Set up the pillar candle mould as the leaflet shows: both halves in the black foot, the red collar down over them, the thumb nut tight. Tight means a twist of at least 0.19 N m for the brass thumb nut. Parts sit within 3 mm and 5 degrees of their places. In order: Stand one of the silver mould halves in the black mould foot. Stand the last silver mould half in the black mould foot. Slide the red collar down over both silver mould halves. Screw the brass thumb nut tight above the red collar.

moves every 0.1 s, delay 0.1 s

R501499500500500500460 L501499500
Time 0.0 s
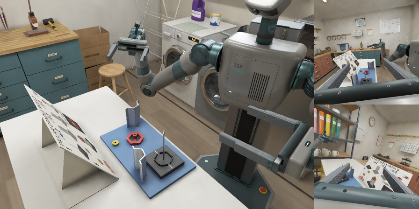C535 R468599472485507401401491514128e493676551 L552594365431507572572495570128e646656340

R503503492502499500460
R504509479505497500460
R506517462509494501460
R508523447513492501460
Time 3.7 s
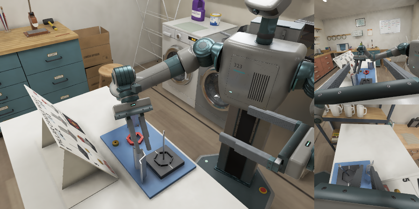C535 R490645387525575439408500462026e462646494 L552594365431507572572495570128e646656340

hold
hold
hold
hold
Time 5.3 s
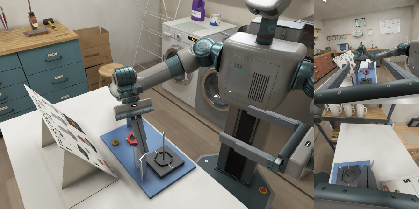C535 R491644387525576440408500462002e461645493 L552594365431507572572495570128e646656340

R500473564500494500500
R502482574500493500500
R511489575500492500500e497494563
R524493570500491500500
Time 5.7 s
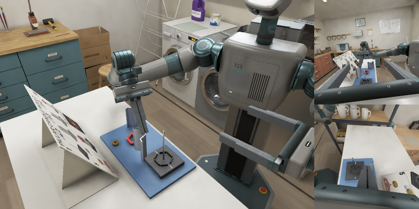C535 R491634403528576441410499457002e458639505 L552594365431507572572495570128e646656340

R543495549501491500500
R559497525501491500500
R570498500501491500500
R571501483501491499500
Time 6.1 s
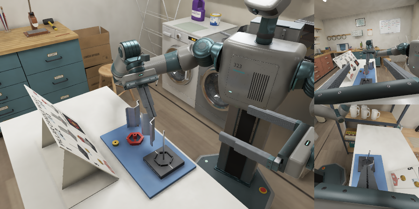C535 R500632420532576443414499450002e458638517 L552594365431507572572495570128e646656340

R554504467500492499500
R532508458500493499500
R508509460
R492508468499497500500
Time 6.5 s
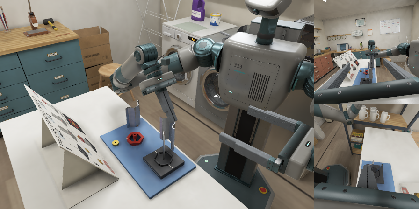C535 R518634412537576447418500442002e459640499 L552594365431507572572495570128e646656339

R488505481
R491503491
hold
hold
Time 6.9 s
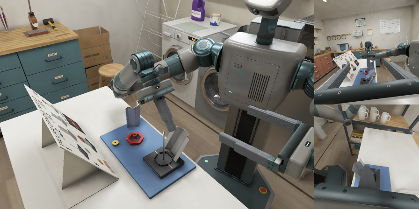C535 R515636404539576448420500440000e460642494 L552594365431507572572495570128e646656339

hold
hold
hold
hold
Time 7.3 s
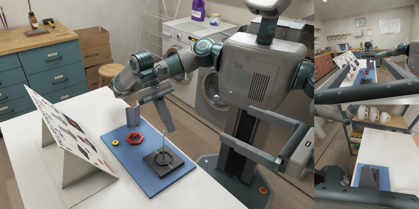C535 R515636403539576447420500440000e460643494 L552594365431507572572495570128e646656339

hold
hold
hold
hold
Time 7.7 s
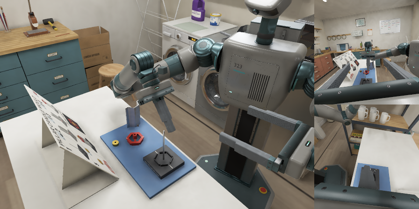C535 R515636403539576447420500440000e460643494 L552594365431507572572495570128e646656339

B494500500
B482500500
B466500500
B453500500
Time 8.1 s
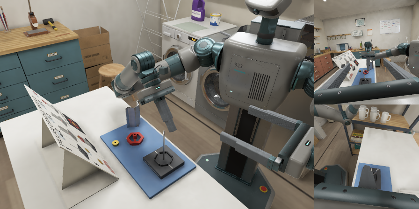C535 R517637406539576448420500440000e462642496 L554595368431507572572494570128e648656342

B444500500
B439500500
B440500500
B445500500
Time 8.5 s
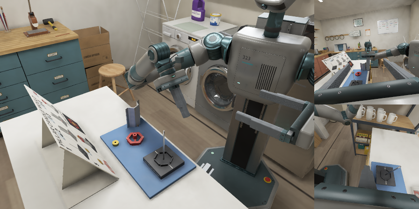C535 R532636426539576447420499440000e475642514 L570594388431507572572495570128e662656359

B454500500
B465500500
B480500500
hold
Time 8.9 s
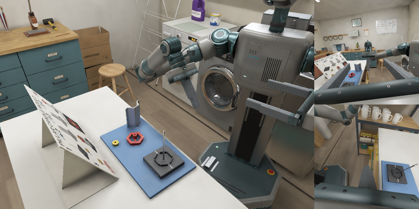C535 R543636440539576447420499440000e488643529 L581594402431507572571495570128e674656375

hold
hold
hold
hold
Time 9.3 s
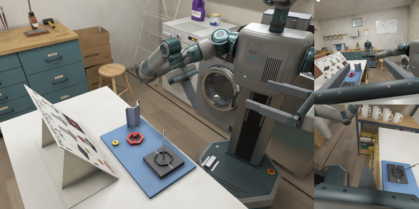C535 R543637439539576448420500440000e489643530 L580595401431507572572494570128e675656376

hold
hold
hold
hold
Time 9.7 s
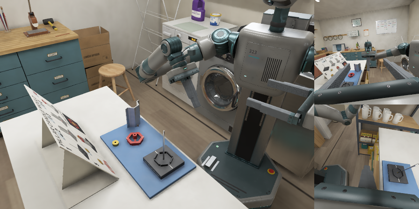C535 R543636440539576447420500440000e489642531 L581594402431507572571495570128e675656376

hold
hold
R507509510502500496512
R513519521505501492500
R520532534509501486500
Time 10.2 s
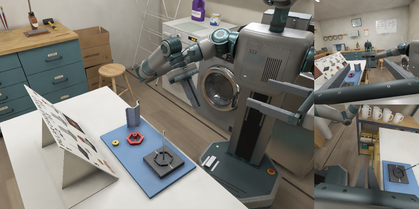C535 R544637441540575448420501440012e489643531 L581594402431507572572495570128e675656376

R525540543511501483500
R528546548512501480500
R530548549513501479500
R529550549514501479500
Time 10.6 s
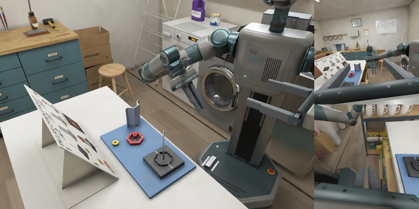C535 R551650453553572455421522443012e491651544 L580594402431507572572495570128e675656376

R530550549514500479500
R528551549514499479500
R527552548515499480500
R526552547515499480500
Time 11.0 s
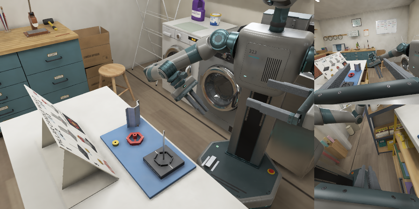C535 R560665467568564465429547448012e498659563 L580594402431507572572495570128e675656376

R525553546516498481500
R523555545516497481500
R522556543516496481500
R520558542516496481500
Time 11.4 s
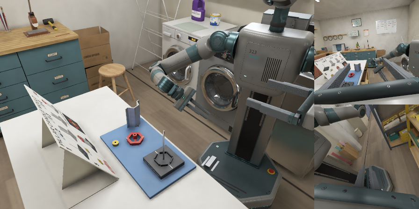C535 R568682481581553476442568456012e506664579 L580594402431507572572495570128e675656376

R519559540517495482500
R517560539517495483500
R516560538517494483500
R514561537517493483500e525529497
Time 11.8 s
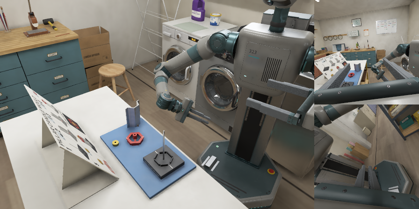C535 R573700493591539488460585467012e513669586 L580594402431507572571495570128e675656376

R514561535517493483500
R512562534517492484500
R512561534517492484500
R511560532517492484500
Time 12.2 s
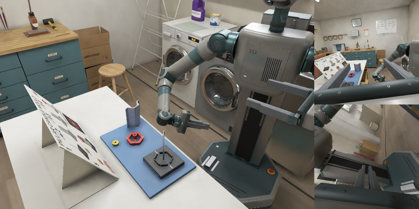C535 R577719503598521500479596480012e521678585 L580594402431507572571495570128e675656376

R510558530516492485500
R508549525514493488500
R506538520511494491500
R504524513507496495500e506511481
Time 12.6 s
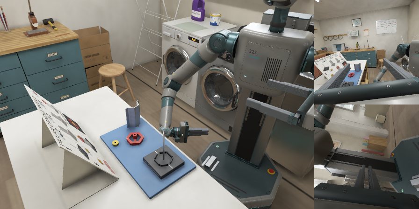C535 R580736512599504509497600495012e528687577 L580594402431507572571495570128e675656376

Re501505488
hold
hold
hold
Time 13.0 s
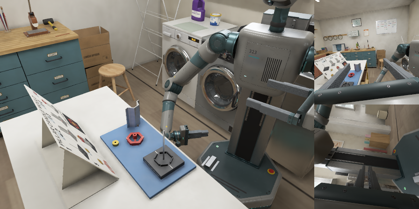C535 R580741515599500512500600500012e530690573 L580594402431507572571495570128e675656376

hold
hold
hold
R500500500
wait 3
R501500500
R501502500 L501501501
R501506500e500507497 L501505501e499506500
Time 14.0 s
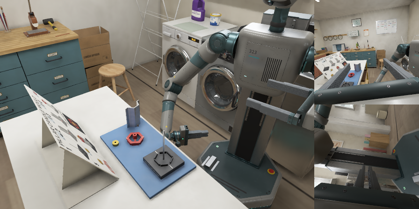C535 R580741514599500512500600500012e529690573 L580594402431507572572495570128e675656376

R500511500e500512497 L501511501e499511500
R500516500e500518498 L501516500e499517500
R500521500e500523498 L501521500e499522500
R501526501e500527497 L501526501e500527501
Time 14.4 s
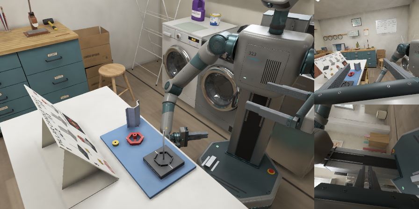C535 R580744514599500512500600500012e529693572 L580598402431507572572495570128e675658376

R501531501e501530496 L501531501e501531502
R501532501e501531496 L501532501e501532502
R501532500e501531496 L501532501e500531501
R501530500e500530497 L501530501e500530500
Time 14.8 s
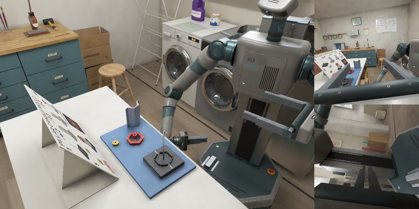C535 R580754514599500512500600500012e530701572 L580607402431507572571495570128e675667377

R500529501e500530498 L501529501e499529500
R500529501e500530498 L501529501e499529500
R500528501e500530499 L501527501e499529500
R501529501e500530498 L501528501e499529500
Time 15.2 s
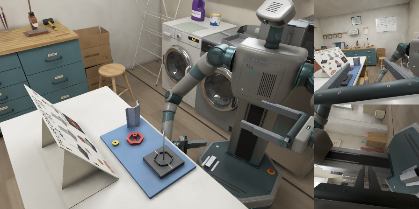C535 R580763514599500512500600500012e530710571 L580616402431507572572495570128e675676377

R501528500e500529498 L501527500e499528500
R500527500e500529498 L501527500e499528500
R500527500e500529498 L501527500e499528500
R500527501e500529499 L501527501e499528500
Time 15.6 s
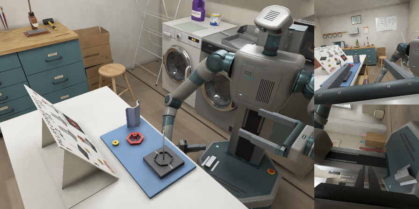C535 R580772514599500512500600500012e530719571 L581625402431507572571495570128e675685377

R501527501e500529499 L501527501e499528500
R501526501e499528499 L501526501e499528500
R500526500e499528499 L500526501e499527500
R500526500e499528499 L500526501e499527499
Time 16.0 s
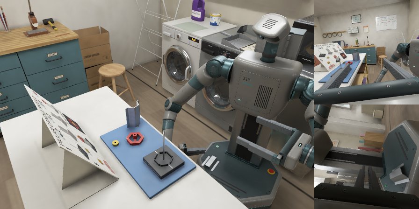C535 R580780514599500512500600500012e530727571 L581633402431507572571495570128e675693377

R500528500e500530498 L500528501e499529500
R500528500e500530499 L501528501e499529500
R501529500e500530498 L501529500e499530500
R501529501e500530498 L501529501e500530500
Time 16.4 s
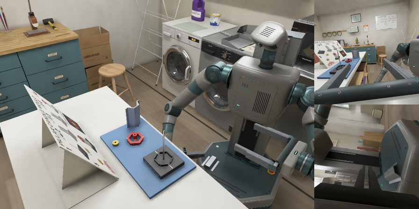C535 R580789514599500512500600500012e530736571 L580642402431507572571495570128e675702377

R501529501e500530498 L501529501e500529500
R500529501e500530498 L501528501e500529500
R500528500e500530499 L501527500e499528500
R500528500e500530499 L501527500e499529500
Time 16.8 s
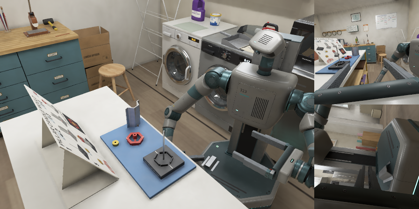C535 R580798514599500512500600500012e530744571 L580651402431507572572495570128e675711377

R500528500e500530498 L501528500e499529500
R501527500e500529499 L501527501e499529500
R501527500e500529499 L501527501e499528500
R501527500e500529499 L501527501e499528500
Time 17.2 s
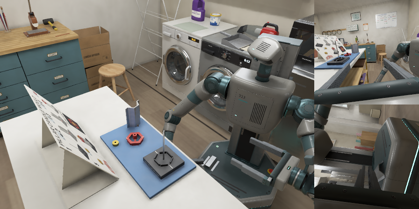C535 R580806514599500512500600500012e530753571 L581660402431507572571495570128e675719377

R500525501e499528500 L501525501e498527499
R500521501e498526502 L500521501e498524498
R500516501e498520502 L500515501e498518498
R500510500e499514500 L500510501e498512498
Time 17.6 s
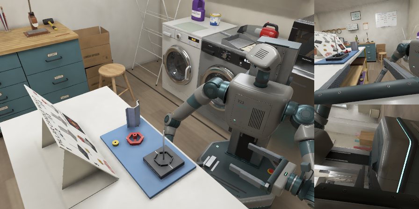C535 R580814514599500512500600500012e530762572 L580667402431507572572495570128e675728376

L501505500
hold
hold
hold
R506506499499500504500
